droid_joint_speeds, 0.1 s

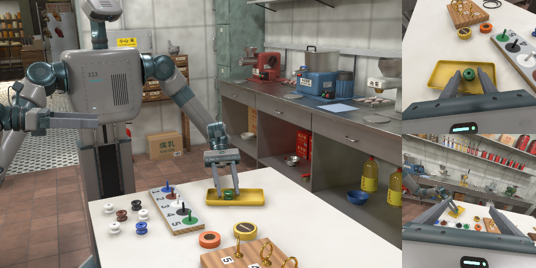R joints 36 33 -3 111 -74 77 -40, 581 -153 1201, 18 97 -15, 98 -16 11, 128. L joints 4 36 -13 127 -151 68 14, 590 269 876, 72 -24 -65, -32 -95 0, 52. Torso joints 753. Camera 1638 -332 1456, -86 42 -29, 45 89 -4

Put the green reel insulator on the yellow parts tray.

[0.00, 0.00, 0.00, 0.00, 0.00, 0.00, 0.00, 0.00, 0.00, 0.02, 0.01, 0.05, 0.01, 0.05, 0.02, 0.60, 0.000]
